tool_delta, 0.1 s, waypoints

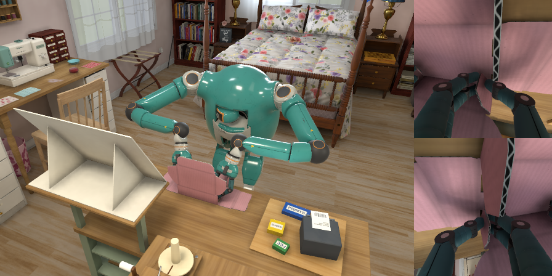R -102 857 1016, 3 85 -52, 94 -20 -28, 0, tips 0 -5 143, 12 9 147, -12 7 147. L 50 857 955, -36 87 -33, 86 19 -47, 6, tips 0 11 144, 12 -13 148, -12 -11 146. Base. Camera 884, 0 52 85, 100 -1 0

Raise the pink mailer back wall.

R502497505501502500501t500514493i500480490m500480489 L486511461506515487580t500543500i500460499m500458500 B500500500
